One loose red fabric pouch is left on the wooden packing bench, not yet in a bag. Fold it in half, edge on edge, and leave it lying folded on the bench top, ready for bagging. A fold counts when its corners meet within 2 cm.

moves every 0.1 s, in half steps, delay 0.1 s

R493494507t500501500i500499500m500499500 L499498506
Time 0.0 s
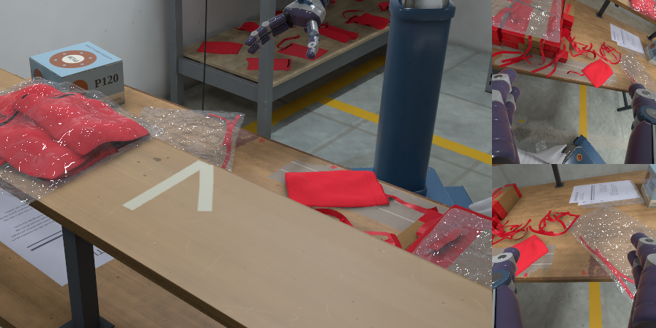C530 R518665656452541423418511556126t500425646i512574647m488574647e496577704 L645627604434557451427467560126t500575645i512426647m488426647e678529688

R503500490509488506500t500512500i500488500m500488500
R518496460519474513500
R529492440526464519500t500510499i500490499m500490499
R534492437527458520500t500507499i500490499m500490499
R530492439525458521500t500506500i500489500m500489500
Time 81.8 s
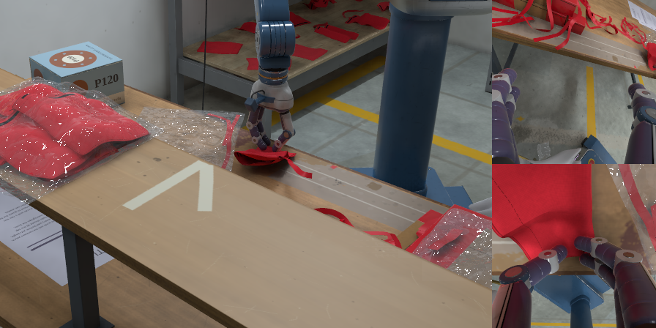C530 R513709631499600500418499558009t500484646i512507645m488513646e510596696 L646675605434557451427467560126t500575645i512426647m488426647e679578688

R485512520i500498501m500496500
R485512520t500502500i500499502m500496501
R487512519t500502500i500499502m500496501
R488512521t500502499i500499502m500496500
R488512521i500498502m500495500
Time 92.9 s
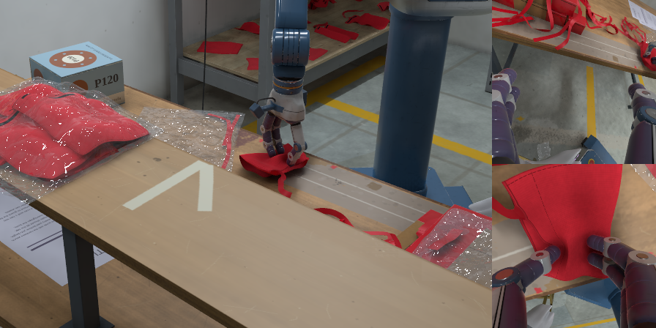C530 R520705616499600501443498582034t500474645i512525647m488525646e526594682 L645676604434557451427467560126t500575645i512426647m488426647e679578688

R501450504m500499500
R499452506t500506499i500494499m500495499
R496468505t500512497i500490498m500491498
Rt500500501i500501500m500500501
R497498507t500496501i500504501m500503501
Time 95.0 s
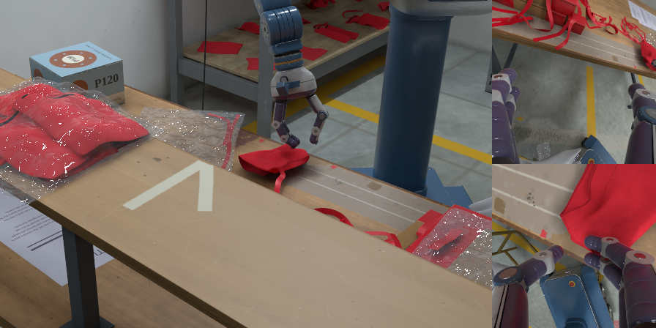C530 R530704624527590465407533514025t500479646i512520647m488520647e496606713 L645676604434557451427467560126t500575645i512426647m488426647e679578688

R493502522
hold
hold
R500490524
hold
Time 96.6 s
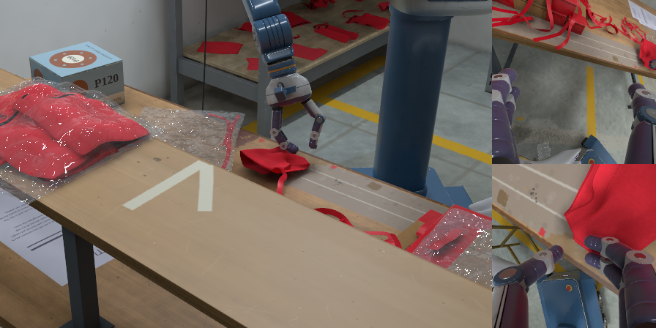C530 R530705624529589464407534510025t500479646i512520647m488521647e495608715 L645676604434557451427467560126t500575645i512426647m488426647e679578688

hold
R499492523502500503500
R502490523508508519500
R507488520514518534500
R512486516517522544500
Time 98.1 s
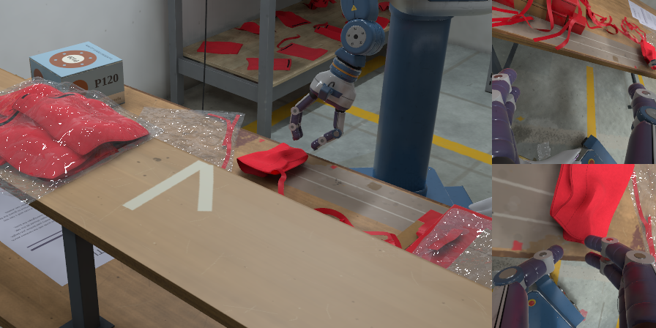C530 R532701624458590489416466542025t500479646i512520647m488521647e548580680 L645676604434557451427467560126t500575645i512426647m488426647e679578688

hold
R496504508500504507500t500503499i500498499m500498499
R491512509499508513500t500508497i500494498m500494498
R486516508501510512500t500504499i500497499m500497499
R482512503501510509500t500508497i500494498m500494498
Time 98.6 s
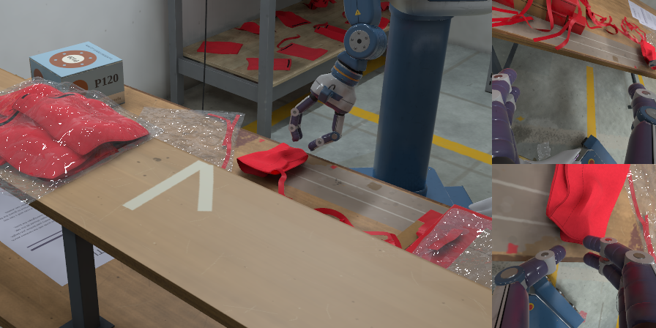C530 R531704625452587492420461545016t500484644i512517645m488517645e552583677 L645676604434557451427467560126t500575645i512426647m488426647e679578688

R480506500501506504500t500497501i500503501m500502501
R479502498t500496502i500502502m500502502
R478500496i500503502m500503502
R482500496500502500500
R488504497503506493500
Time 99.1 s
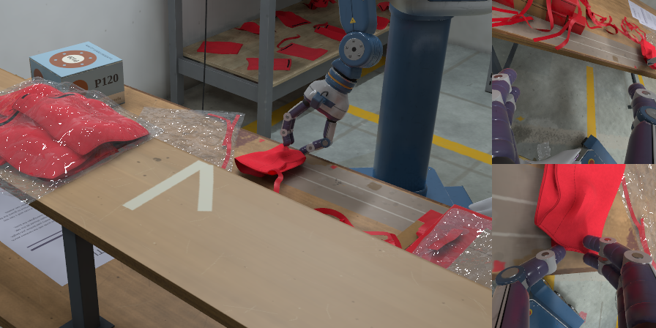C530 R527705623451587494422459547020t500481645i512518647m488518647e549586676 L645676604434557451427467560126t500575645i512426647m488426647e679578688

R493508500508510487500
R494510502510512483500
R496510501510512483500
hold
R498500504502502496500
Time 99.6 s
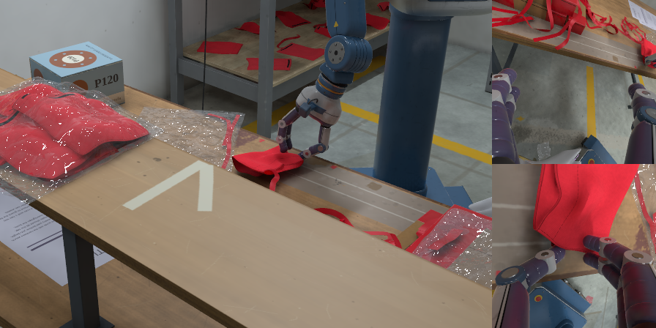C530 R526708622462592504421465551020t500481645i512518647m488518647e545589675 L645676604434557451427467560126t500575645i512426647m488426647e679578688

hold
R497498507
hold
hold
hold
R505492511501502504500
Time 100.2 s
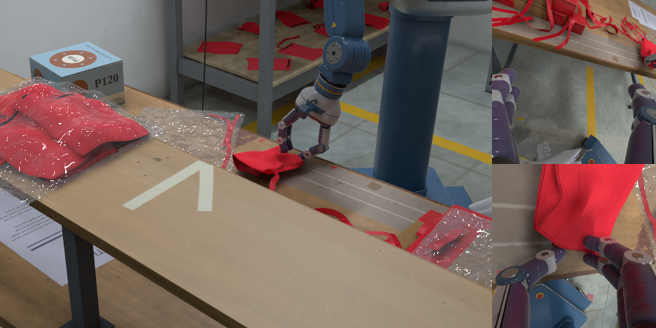C530 R526708622462593504421466551020t500481645i512518647m488518647e545589675 L645676604434557451427467560126t500575645i512426647m488426647e679578688

R512486516503500505500
R513472515504490495500
R508462511502482482500t500494500i500505500m500505500
R492460503498474470500t500492500i500507500m500507500
R479466498497470461500
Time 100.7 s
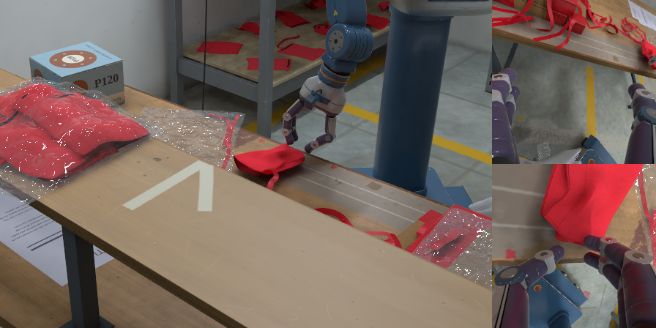C530 R529701623472596501413474541028t500477646i512522647m488522647e540583681 L645676604434557451427467560126t500575645i512426647m488426647e679578688

R471472494496466456500
R471474491498464460500
R472480485503458476500
R474488481506450491500
R475492479507444500500
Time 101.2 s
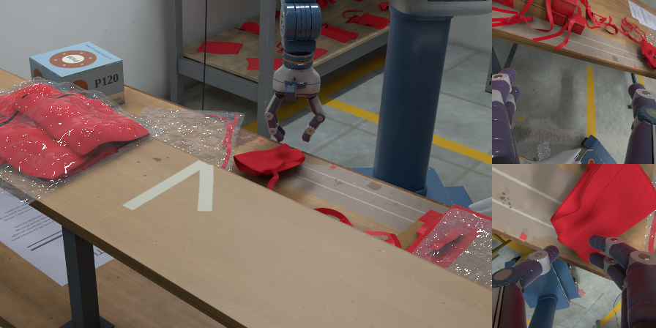C530 R523696618500600497400500506035t500473646i512525647m488525647e524587688 L645676604434557451427467560126t500575645i512426647m488426647e679578688

R473492480506444501500
R473494483503442500500
R475498486501444502500
R479500488500444500500
R479500488500448500500
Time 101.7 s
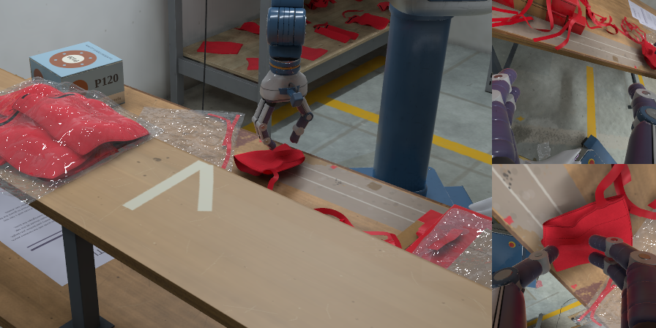C530 R518696612501600500410501457035t500473646i512525647m488525647e526591683 L645676604434557451427467560126t500575645i512426647m488426647e679578688

R485498496498466501500
hold
hold
hold
R497500507501500502500
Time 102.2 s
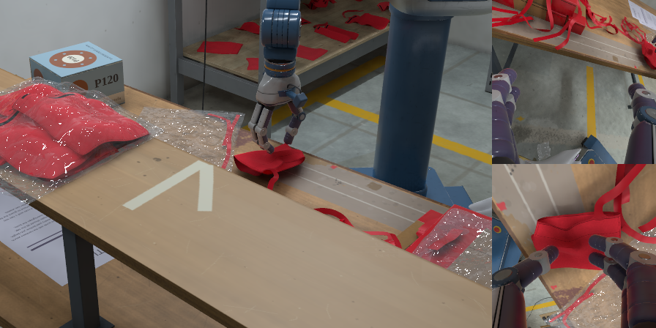C530 R516696610501600499418500443035t500473646i512525647m488525647e526592682 L645676604434557451427467560126t500575645i512426647m488426647e679578688

R497518510501496502500
R497534512501494502500
R498542511501496502500
R499538506
R501534502
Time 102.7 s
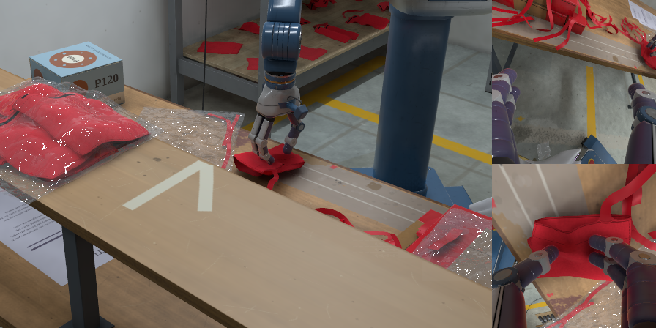C530 R516704610500600500420500440035t500473646i512525647m488525647e528597679 L645676604434557451427467560126t500575645i512426647m488426647e679578688

R503526500498500501500
R502520503
R501514504
R499510506
R497508507
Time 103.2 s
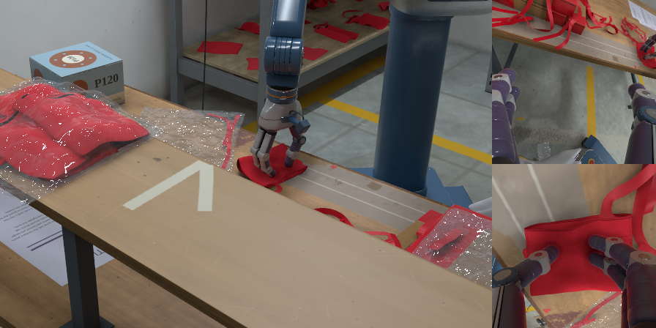C530 R517709609499600499420499440034t500474645i512525647m488525647e530600676 L645675605434557451427467560126t500575645i512426647m488426647e679578688

hold
R496506508
Ri500501500m500501500
hold
hold
Rt500499501
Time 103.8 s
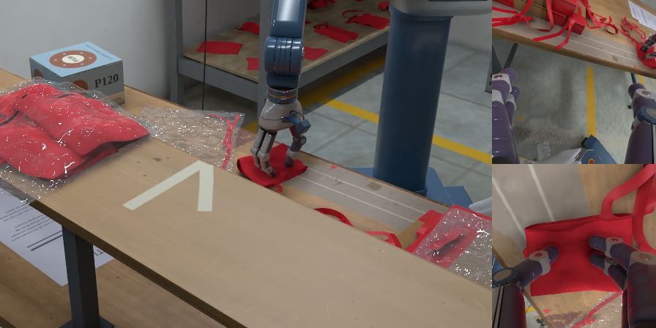C530 R517709609500600499420499440035t500474645i512525646m488525646e529600676 L645676605434557451427467560126t500575645i512426647m488426647e679578688

hold
Rm500501501
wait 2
R495504506t500504501i500496501m500496501
Rt500504500i500496500
Rt500505500i500495500m500495500
Rt500506500i500494500m500494500
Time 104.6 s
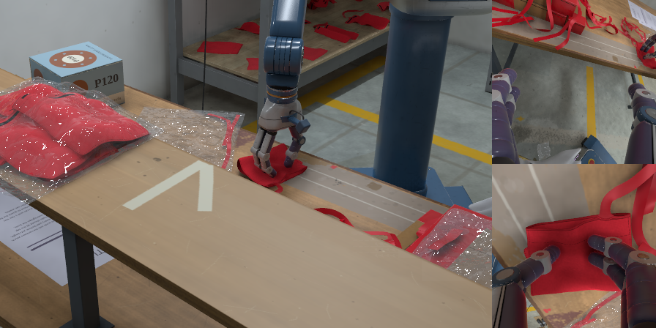C530 R517709609500600500420499440030t500476646i512523647m488524647e529600676 L645676605434557451427467560126t500575645i512426647m488426647e679578688

Rm500494500
Rt500506500i500495500m500494500
Rt500506500i500494500m500494500
R496504508t500501500i500494500m500494500
Ri500494500m500494500
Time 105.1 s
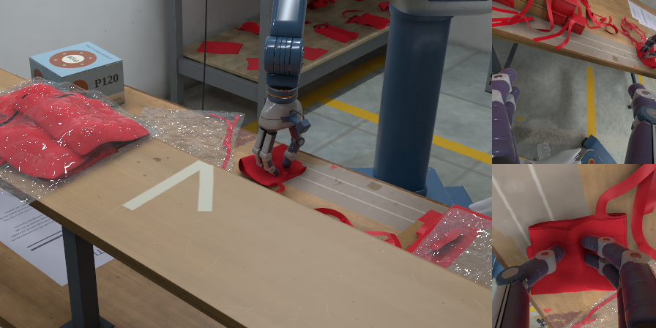C530 R517709609500600500420500440018t500482646i512515647m488518647e529600676 L645675605434557451427467560126t500575645i512426647m488426647e679578688

Ri500494499m500493499
R496504508502502499500i500494499m500493499
Ri500494500m500494500
Ri500495500m500495500
Ri500495500m500495500
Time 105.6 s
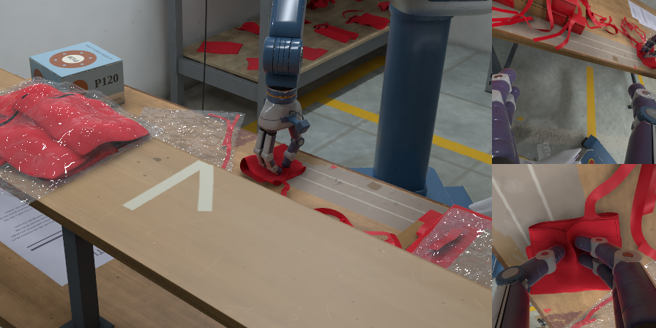C530 R517709609500600500420500440012t500480646i512508647m488511647e529600676 L645676604434557451427467560126t500575645i512426647m488426647e679578688

R497506510i500494500m500494500
Ri500494500m500494500
R497504510m500494500
Rt500502499i500499499m500499499
Rt500506498i500496498m500496498
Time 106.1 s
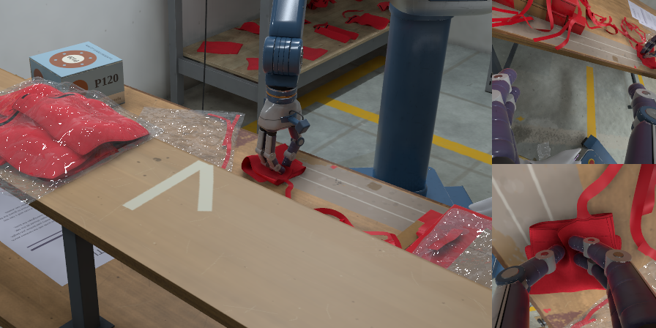C530 R517709609500600500420500440006t500480646i512501647m488505647e529600676 L645676604434557451427467560126t500575645i512426647m488426647e679578688

R497506510t500511497i500494497m500494497
Rt500513496i500492496m500492497
Rm500493497
hold
hold
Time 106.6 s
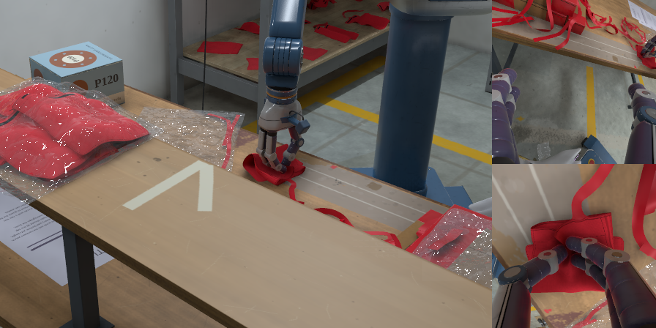C530 R517709609501600500420501440000t500484645i512499646m488502645e529600676 L645676604434557451427467560126t500575645i512426647m488426647e679578688

hold
R497480500492500496500
R498464494483500490500
R504458495472500481500i500493497
R510460497464498474500
R512464499462496471500
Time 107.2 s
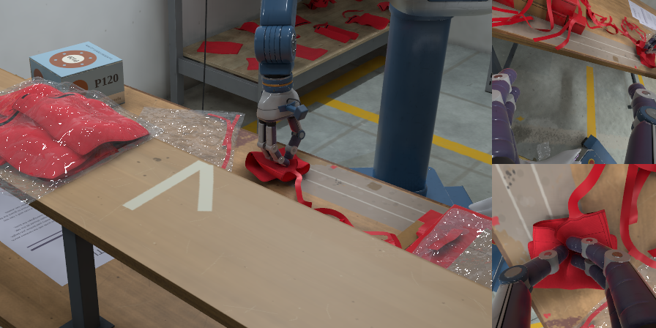C530 R520702606514597482421500439000t500485645i512499646m488502645e521595685 L645676604434557451427467560126t500575645i512426647m488426647e679578688

R512468499462496471500m500494498
R512474499462496468500
R513478501461496466500
R514482500461496466500
R513484498461496466500t500510496
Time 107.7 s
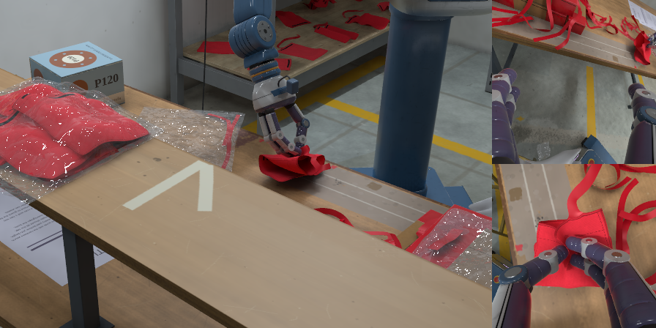C530 R525696602541578452423500436000t500485645i512499646m488501645e506600698 L645676604434557451427467560126t500575645i512426647m488426647e679578688

R512486496462496468500
R513488494461496466500
R513492494461496466500
R511496492461498466500
R512498489461498466500
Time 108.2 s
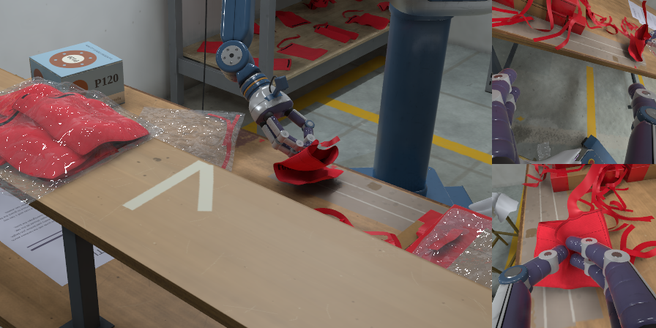C530 R529694598561543433426501433000t500485645i512499646m488501646e504610696 L645676604434557451427467560126t500575645i512426647m488426647e679578688

R513500491462496468500
R509498496476498480500
R505496504490498493500
hold
hold
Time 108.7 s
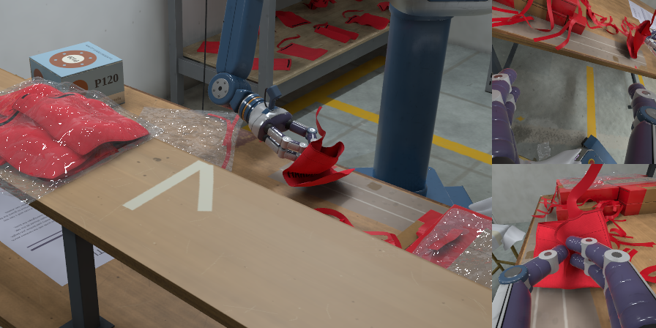C530 R531694596567521429427499431000t500485645i512499646m488501645e509617687 L645676604434557451427467560126t500575645i512426647m488426647e679578688

R499496506500502500500
R498498504
hold
hold
hold
R498506504498498497500
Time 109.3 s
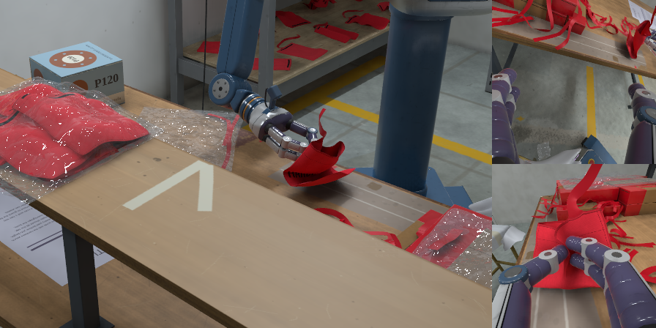C530 R531694596567520429427500432000t500485645i512499646m488501645e509617687 L645676604434557451427467560126t500575645i512426647m488426647e679578688

R500516503497494495500
R501520504498494497500
R499516506498496497500
R492512513500498500500
R487510516502498503500
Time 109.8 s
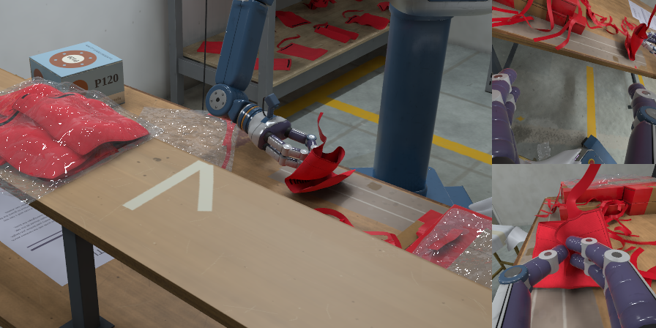C530 R532699596571516431430501428000t500485645i512499646m488501645e513624683 L645676604434557451427467560126t500575645i512426647m488426647e679578688

R482506520503498505500
R483504522506500505500
R483502522506500505500
R483502522505500507500
R483502522505500507500
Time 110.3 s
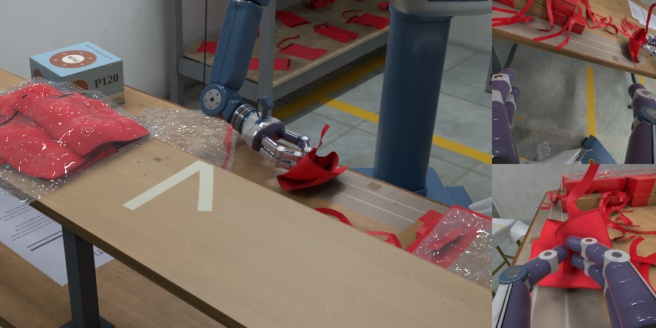C530 R528701600571522433431501427000t500485645i512499646m488501645e510623686 L645676604434557451427467560126t500575645i512426647m488426647e679578688

R483502522505500507500
hold
R494498509
hold
hold
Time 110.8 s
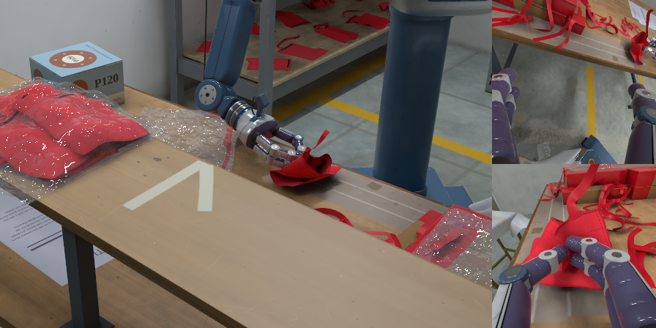C530 R526702602571525434432500427000t500485645i512499646m488501645e508622688 L645676604434557451427467560126t500575645i512426647m488426647e679578688

hold
R494484512517500517500
R488472518532498534500
R488470518537496542500
R490484514537496542500
R494490509539496544500
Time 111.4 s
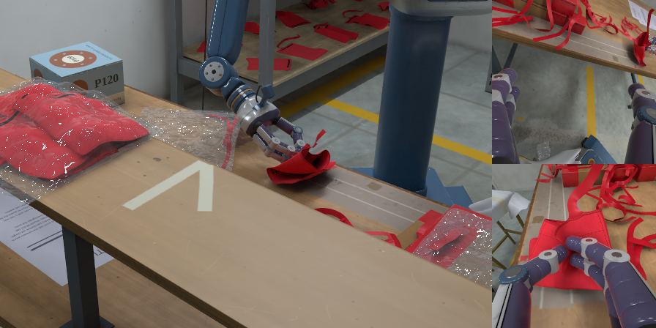C530 R525700605563553443433500426000t500485645i512499646m488501645e503610697 L645675605434557451427467560126t500575645i512426647m488426647e679578688

R495494506539496544500
R497498507539496544500
R500502507537496545500
R502506506537496545500
R501508504537496545500
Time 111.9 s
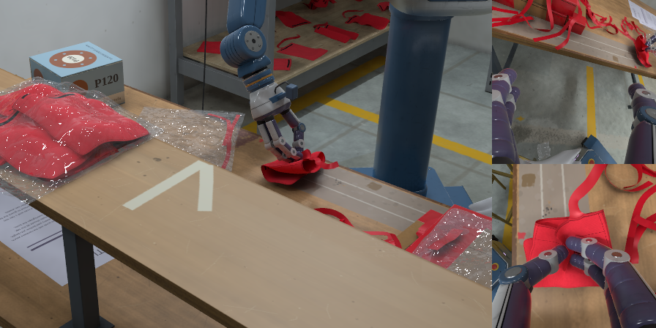C530 R524701605537587468436499423000t500485645i512499646m488501645e515598688 L645676604434557451427467560126t500575645i512426647m488426647e679578688

R502512503537498545500
R503514505533500543500
R502510506521502529500
R497500507508502511500
hold
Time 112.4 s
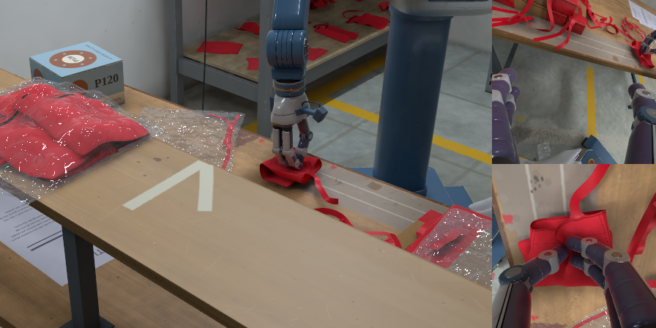C530 R525705604507600493438500422000t500485645i512499646m488501645e531597677 L645676604434557451427467560126t500575645i512426647m488426647e679578688

R496496508
hold
hold
hold
hold
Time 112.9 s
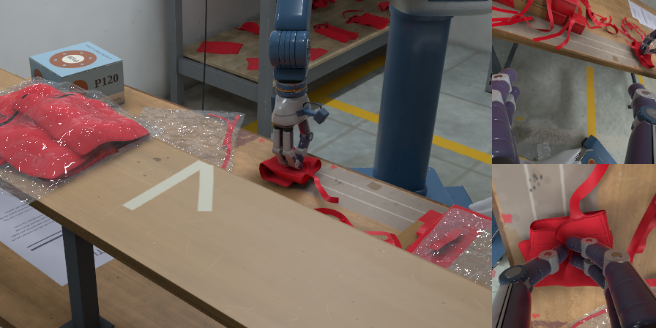C530 R525705604507600494438500422000t500485645i512499646m488501645e531597677 L645676604434557451427467560126t500575645i512426647m488426647e679578688

hold
hold
hold
hold
hold
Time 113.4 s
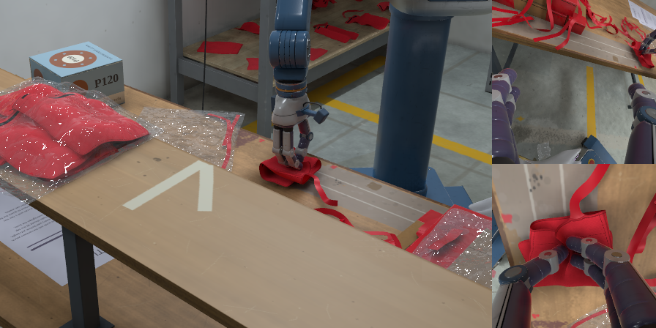C530 R524705604508600494438500422000t500485645i512499646m488501645e531597677 L645676604434557451427467560126t500575645i512426647m488426647e679578688

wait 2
Rt500508497i500496498m500497498
Rt500503499i500506500m500505500
Rt500498500i500516501m500514501
Rt500496501i500518501m500516502
Rt500495501m500512501
hold
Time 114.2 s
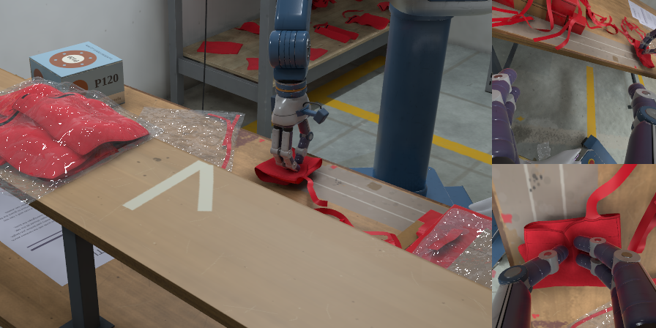C530 R524705604508600494438500422014t500483645i512513647m488514647e531597677 L645676604434557451427467560126t500575645i512426647m488426647e679578688

hold
hold
R496488508
R496474508
R497462507
